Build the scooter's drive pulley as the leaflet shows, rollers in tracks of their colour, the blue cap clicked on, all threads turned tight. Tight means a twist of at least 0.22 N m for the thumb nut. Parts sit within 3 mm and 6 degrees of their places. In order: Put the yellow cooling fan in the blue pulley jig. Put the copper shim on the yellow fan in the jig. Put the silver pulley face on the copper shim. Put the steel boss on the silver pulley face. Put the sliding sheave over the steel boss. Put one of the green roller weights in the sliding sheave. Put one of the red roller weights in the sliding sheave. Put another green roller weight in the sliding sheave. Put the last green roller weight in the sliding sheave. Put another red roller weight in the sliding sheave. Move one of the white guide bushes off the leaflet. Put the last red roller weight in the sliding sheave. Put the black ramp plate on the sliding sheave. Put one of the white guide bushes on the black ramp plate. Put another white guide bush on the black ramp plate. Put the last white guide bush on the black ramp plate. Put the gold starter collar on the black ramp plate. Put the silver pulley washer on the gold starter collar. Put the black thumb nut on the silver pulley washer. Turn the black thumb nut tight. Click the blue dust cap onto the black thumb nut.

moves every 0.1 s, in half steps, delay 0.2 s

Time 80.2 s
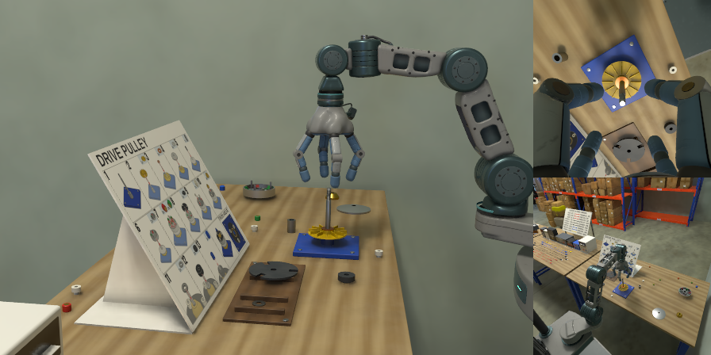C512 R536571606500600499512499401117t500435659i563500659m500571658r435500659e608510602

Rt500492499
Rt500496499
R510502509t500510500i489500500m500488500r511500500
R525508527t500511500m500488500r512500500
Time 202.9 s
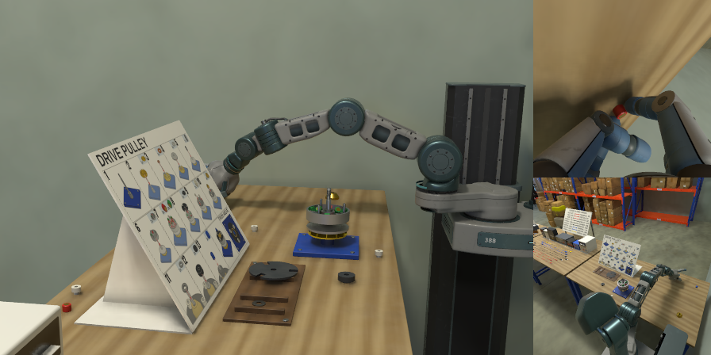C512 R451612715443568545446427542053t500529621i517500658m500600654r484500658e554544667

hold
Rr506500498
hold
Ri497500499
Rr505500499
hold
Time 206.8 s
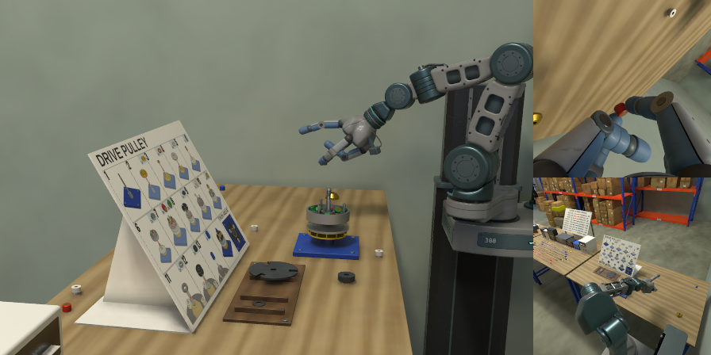C512 R546572670430567524436426522053t500529621i519500659m500600654r487500659e653509616

R575450421498490499500
R556460436501492498500
R538470453501494498500
R518482474
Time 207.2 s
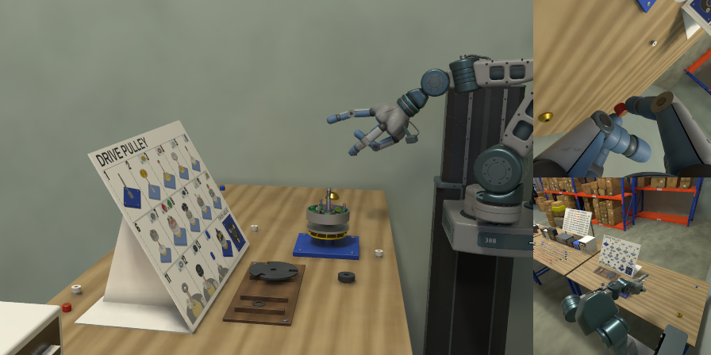C512 R562562653429567518435426517053t500529621i519500659m500600654r487500659e675512610

hold
hold
hold
hold
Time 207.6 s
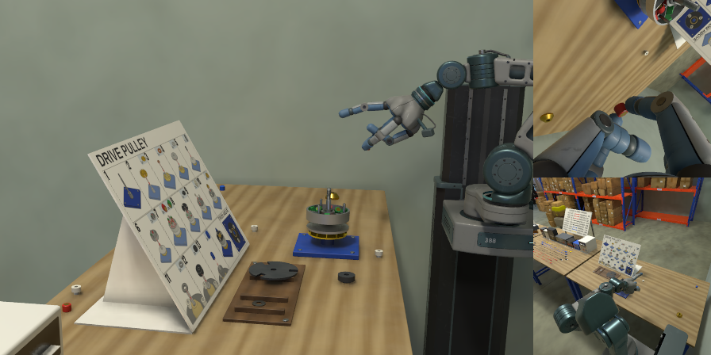C512 R566559648429568517434427516053t500529621i519500659m500600654r487500659e679514611

B502500500
B508500499
B516500497
B524500494
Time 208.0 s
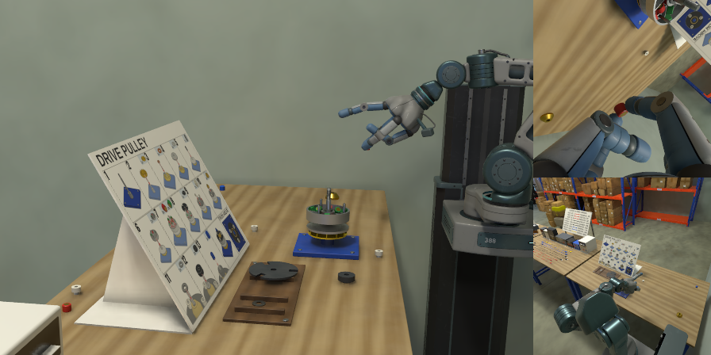C512 R566559648429568517434427516053t500529621i519500659m500600654r487500659e679514610

B532500491
B540499489
B547499488
B553499489
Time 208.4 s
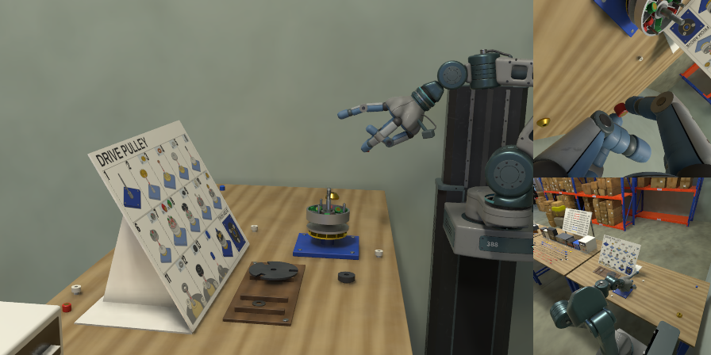C512 R563559637429568518434427517053t500529621i519500659m500600654r487500659e676514596

B558499490
B562499489
B566499488
B569499488
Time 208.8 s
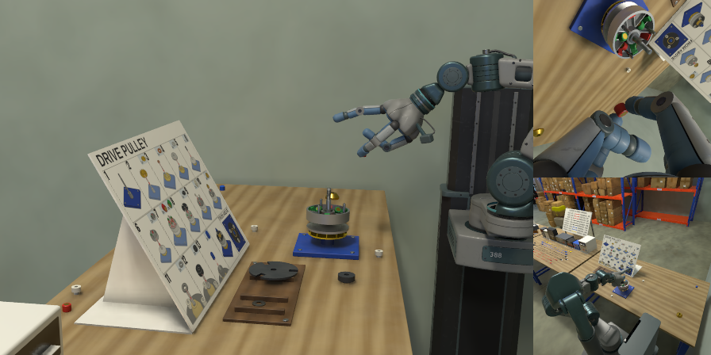C512 R558559617430568520435427519053t500529621i519500659m500600654r487500659e668514571

B570499488
B570499488
B569499487
B567499488
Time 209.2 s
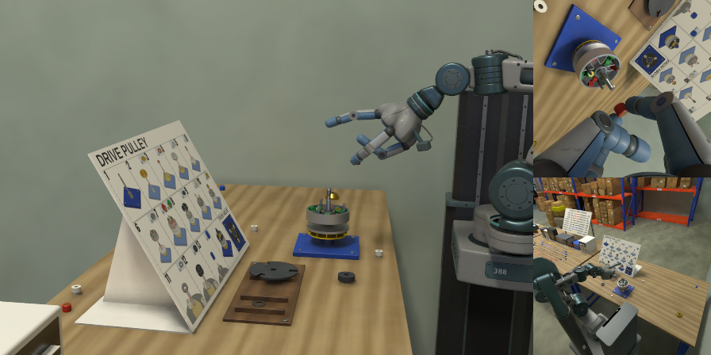C512 R550559591431568523435427522053t500529621i519500659m500600654r487500659e659514540

B564499488
B560499489
B555499490
B550499492
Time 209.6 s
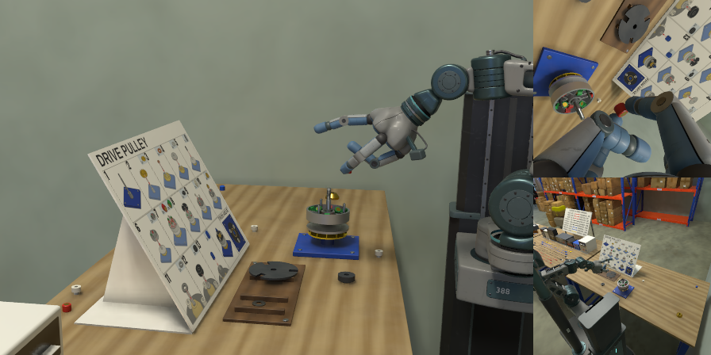C512 R542559566432568526436427524053t500529621i519500659m500600654r487500659e649514512

B544500493
B536500495
B528500495
B520500496
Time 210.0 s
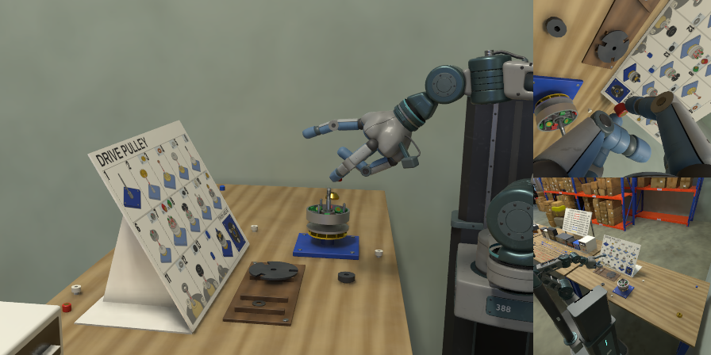C512 R535559548432568528437427526053t500529621i519500659m500600654r487500659e641514493

B512500497
hold
hold
hold
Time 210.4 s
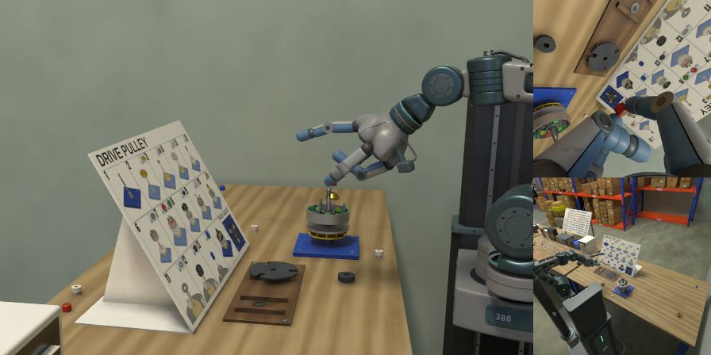C512 R533559542433568529437427527053t500529621i519500659m500600654r487500659e639514488

hold
hold
hold
R504504522514494490500
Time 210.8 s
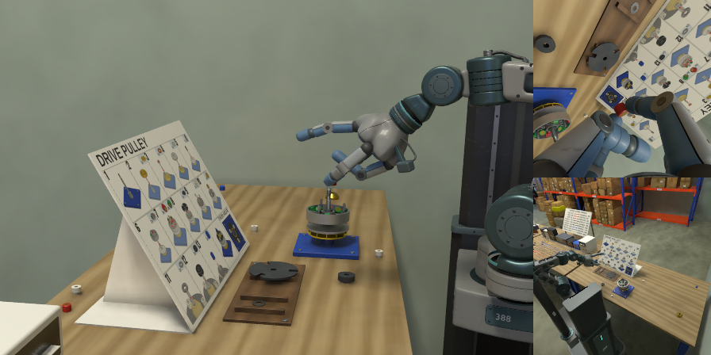C512 R533559543433568528437427527053t500529621i519500659m500600654r487500659e639514488

R508510549531488476500
R512516577546482460500
R515522599554476448500
R517526606554472435500
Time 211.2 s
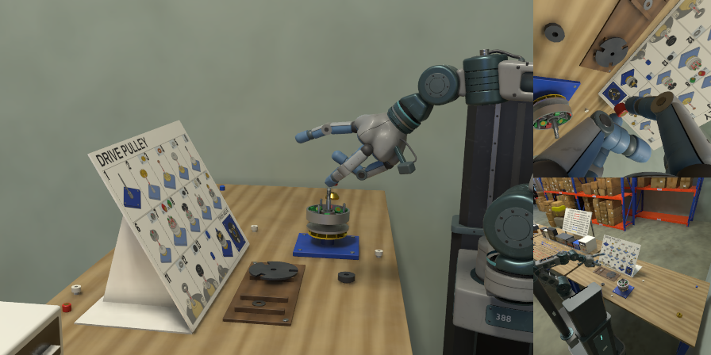C512 R534560549439571534428432513053t500529621i519500659m500600654r487500659e635512491

R515530605550472428500
R515532601543474423500
R514534597534474418500
R511538591524476415500
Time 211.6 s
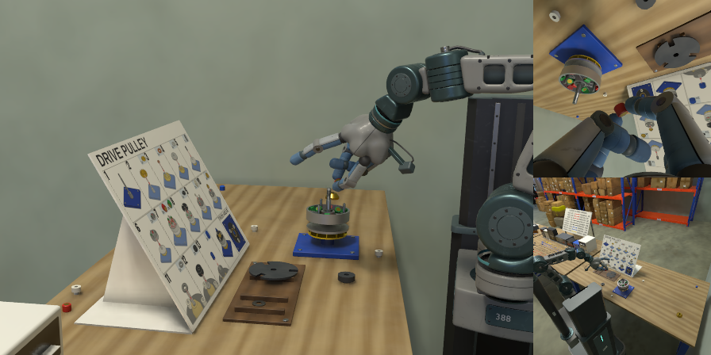C512 R539566571466579552406474477053t500529621i519500659m500600654r487500659e618505502

R509544586517476413500
R508550576509478411500
R506552563501478415500
R502548540499482430500
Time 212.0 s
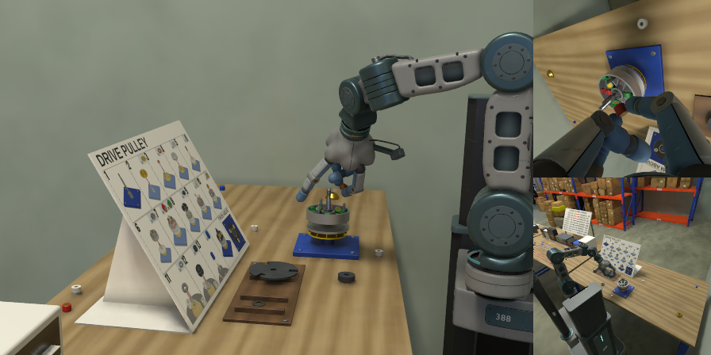C512 R542575590505580560416535460053t500529621i519500659m500600654r487500659e588505516

R500536519498488451500
R501518504499494475500
hold
R501502503
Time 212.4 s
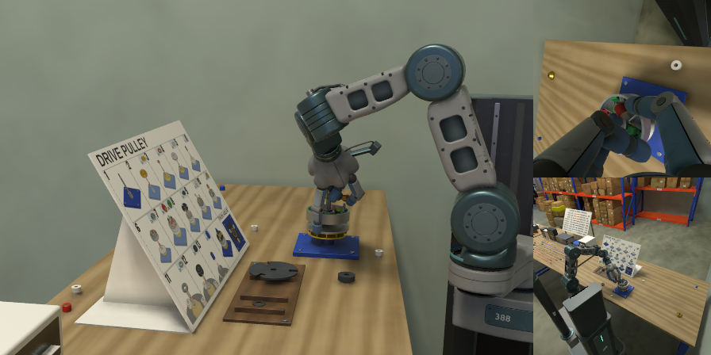C512 R544583597532572561444566450053t500529621i519500659m500600654r487500659e569510524

hold
R500500500
R500506500
R500518500503500499500
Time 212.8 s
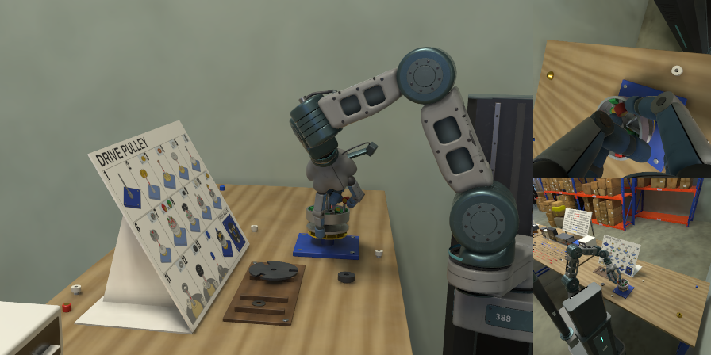C512 R544584598533572561445567450053t500529621i519500659m500600654r487500659e569510524

R500524500
R500520500
R500514500
R500510500
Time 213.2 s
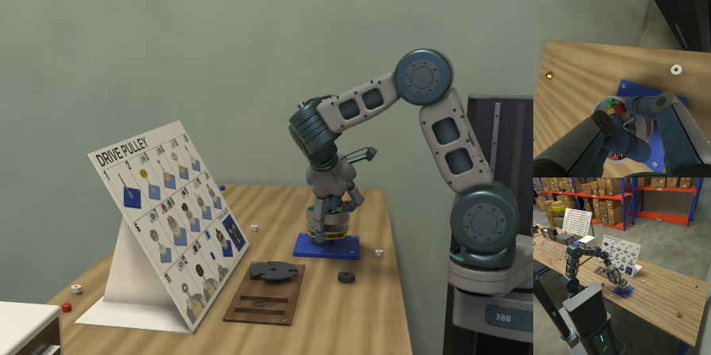C512 R544587598533571562445568451053t500529621i519500659m500600654r487500659e567511524

hold
hold
R500500500
hold
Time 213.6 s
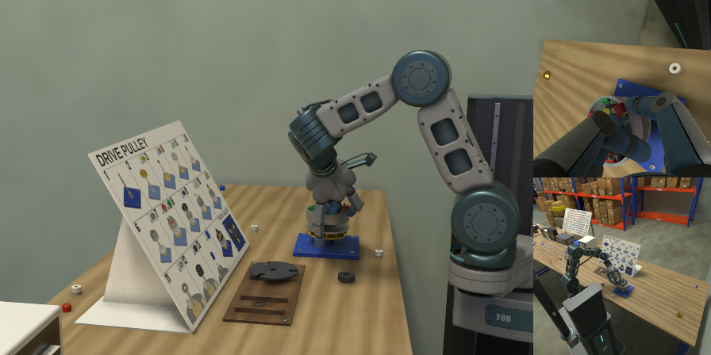C512 R544589598533571562445568451053t500529621i519500659m500600654r487500659e567511524

hold
R500498500
R498496499
hold
R498500499
R500502500
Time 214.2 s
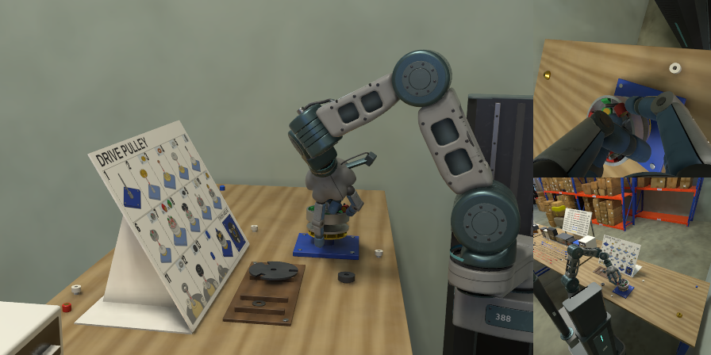C512 R543588598533571562445568451053t500529621i519500659m500600654r487500659e567511524

hold
R501502498
hold
R500500500
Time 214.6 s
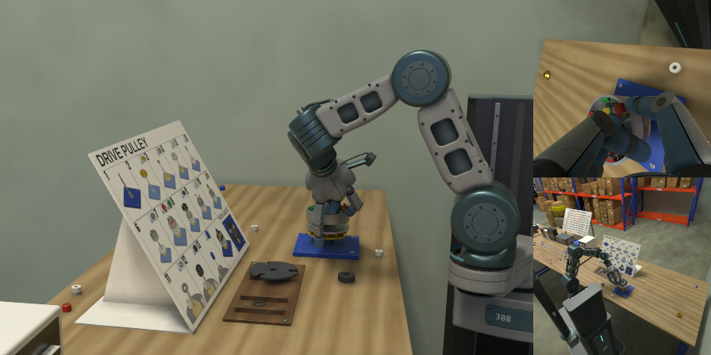C512 R543589598533571562445568451053t500529621i519500659m500600654r487500659e567511524

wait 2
Ri504500500r496500500
hold
Ri504500500r496500500
Ri501500499r496500500
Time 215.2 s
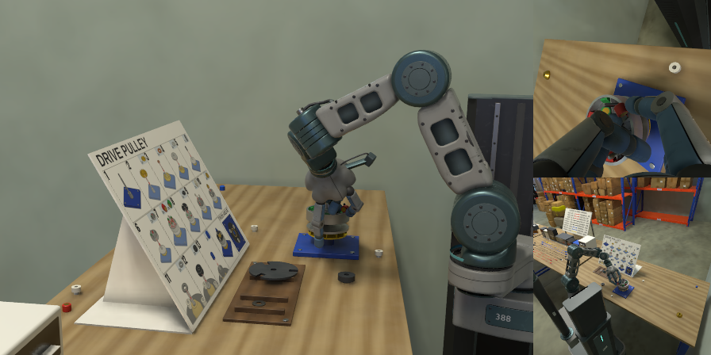C512 R543589598533571562445568451053t500529621i520500659m500600654r486500659e567511524

Ri498500498r496500500
Ri498500499r496500500
Rr498500499
Ri499500500
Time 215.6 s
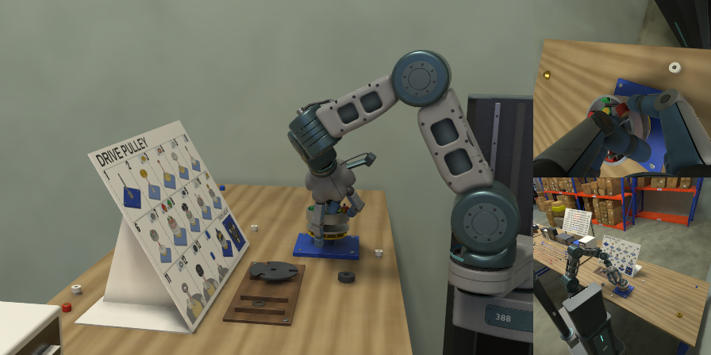C512 R543589598533571562445568451053t500529621i521500658m500600654r481500659e567511524

Rr500500499
hold
hold
R505498506
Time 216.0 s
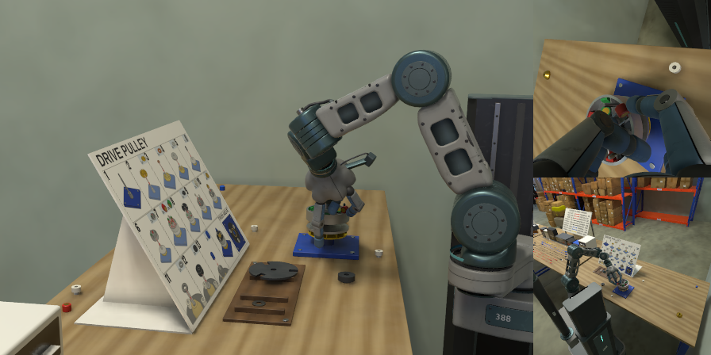C512 R543589598533571562445568451053t500529621i520500658m500600654r480500658e567511524

R510498509
R508496509
R501496504
R495496503
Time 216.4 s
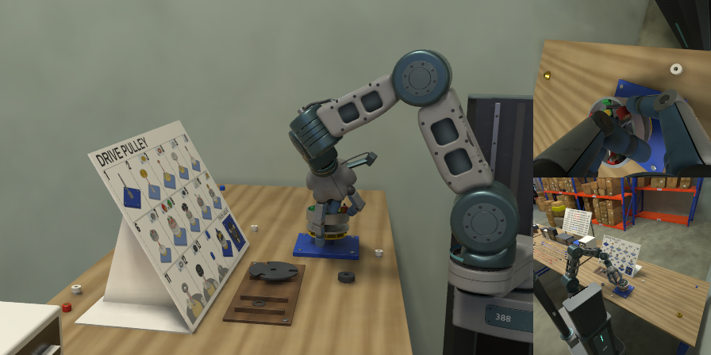C512 R545589599533571562445568451053t500529621i520500658m500600654r480500658e568511525

R494496505
R494494505
R494494505
R495496503
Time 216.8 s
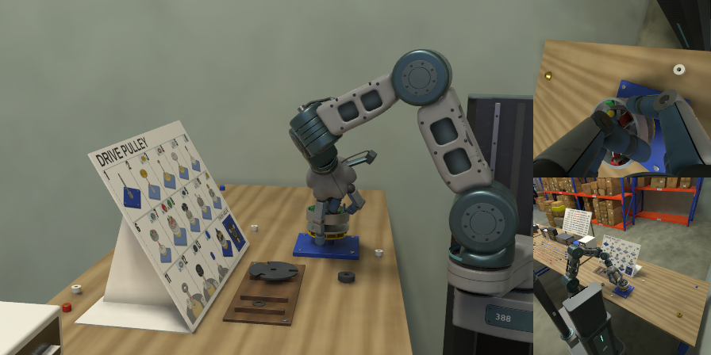C512 R544588600533571562445568451053t500529621i520500658m500600654r480500658e567511525

R499494502r500500499
R503484499r499500499
R506474494r498500500
R500464487
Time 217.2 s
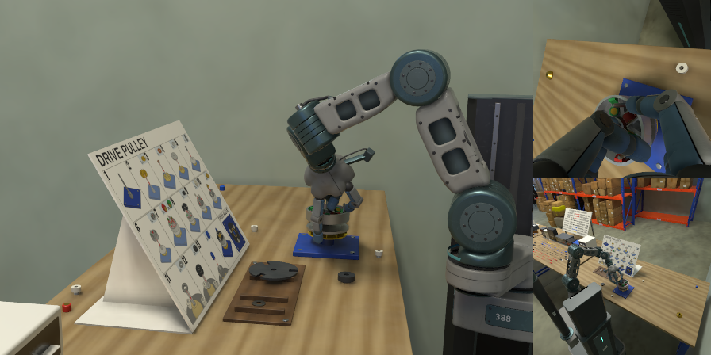C512 R543586600533571562446568451053t500529621i520500658m500600654r481500657e567511525

R493458483r500500501
R492462485
R494472492
R499486497
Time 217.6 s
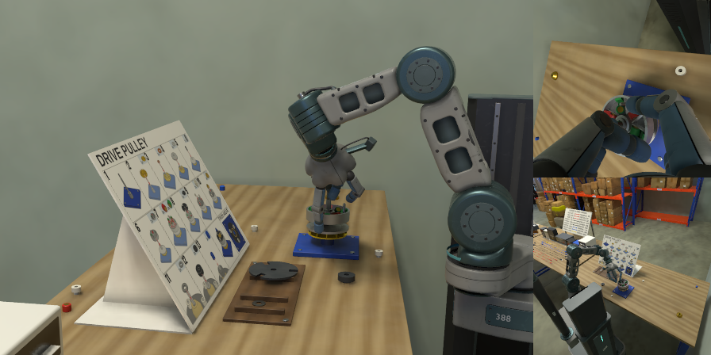C512 R543579597533571562445568451053t500529621i520500658m500600654r479500657e569509523

hold
hold
hold
B502500506
B504500517
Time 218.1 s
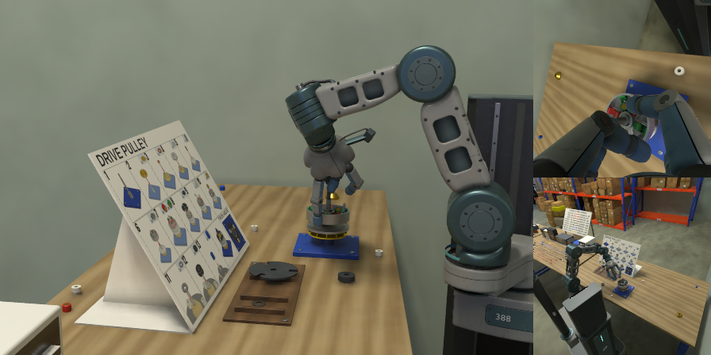C512 R542576597533571562445568451053t500529621i520500658m500600654r480500658e569509523

B507500530
B509500541
R499498497500498500500 B512501551
B514501560
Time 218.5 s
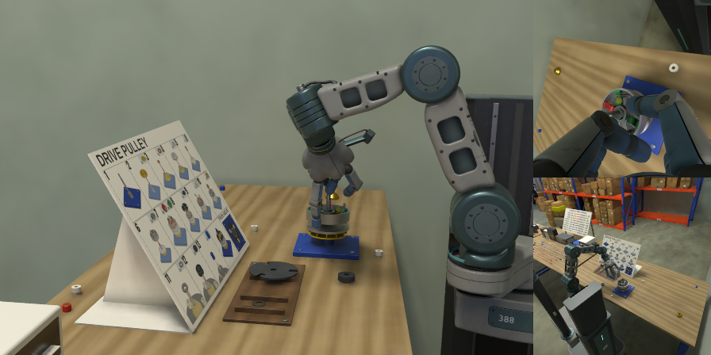C512 R540576589529571564449568448053t500529621i520500658m500600654r480500658e571509516

R501500496 B515501566
B517501571
B518501575
B518501577
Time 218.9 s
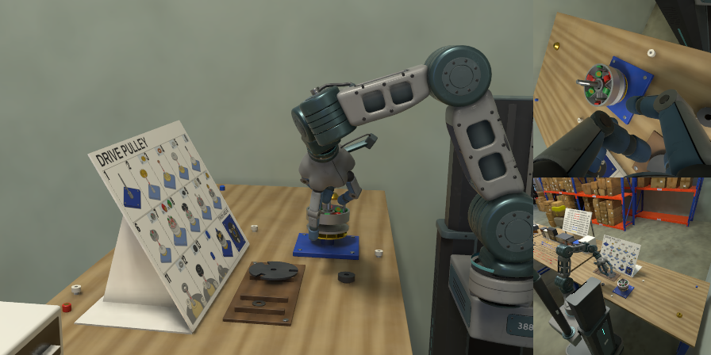C512 R534576566516571568460568439053t500529621i520500658m500600654r480500658e580509499

B518501576
B517501574
B516501569
B515501563
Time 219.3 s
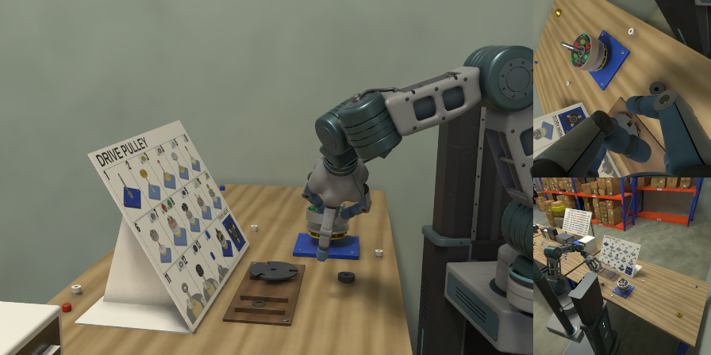C512 R534576536500571570475568431053t500529621i520500658m500600654r480500658e594509482

B513501555
B511501546
B508501535
B506500524
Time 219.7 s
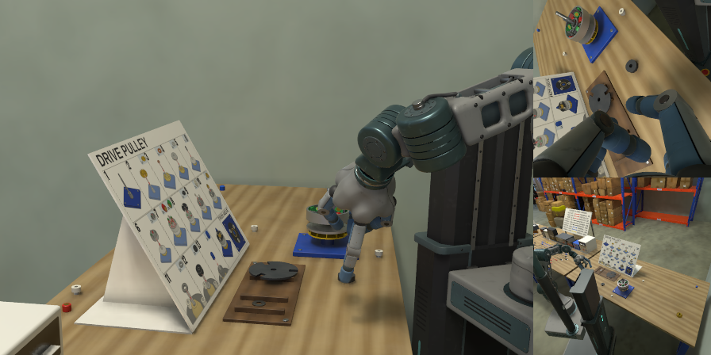C512 R538576513487571569488568428053t500529621i520500658m500600654r480500658e606509472

B503500512
R499500502 B501500501
B502500492
B504500483
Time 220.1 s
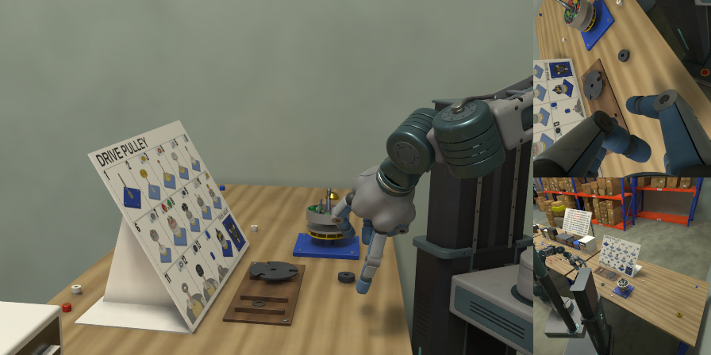C512 R541576505483571568493568427053t500529621i520500658m500600654r480500658e610509469

B506500475
R497500501500502500500 B508500468
B510500462
B512500455
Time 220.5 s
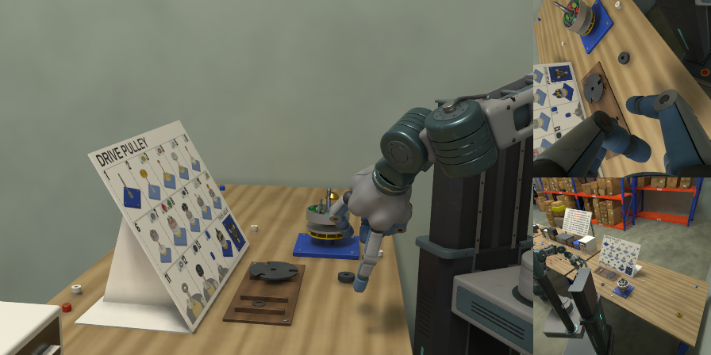C512 R540576509487571569489568428053t500529621i520500658m500600654r480500658e606509468

B513500448
B515500442
B516499436
B518499431
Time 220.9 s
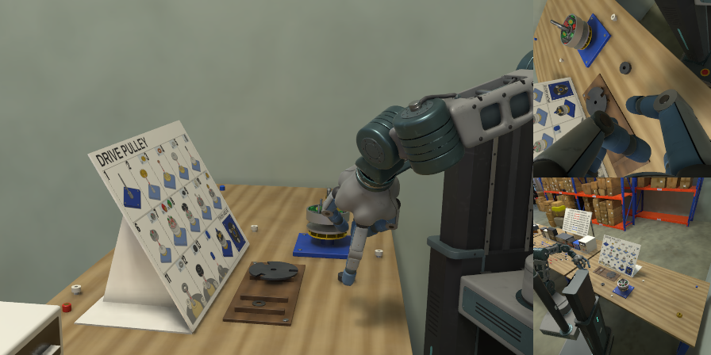C512 R539576517497571570478568430053t500529621i520500658m500600654r480500658e598509467

R501500503 B519499427
B520499424
B521499420
B521498417
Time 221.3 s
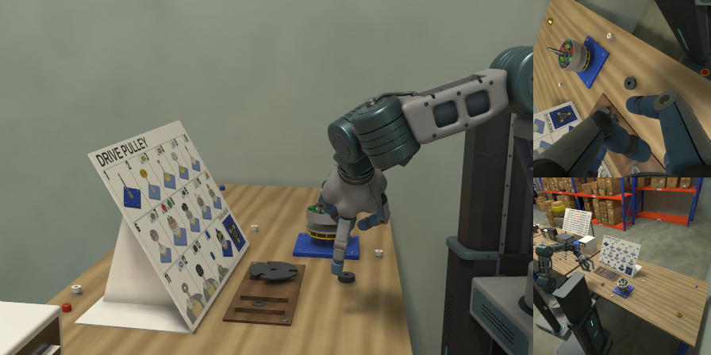C512 R540576528512571569464568436053t500529621i520500658m500600654r480500658e586509468

B521498415
B522498416
B522498417
B522498416
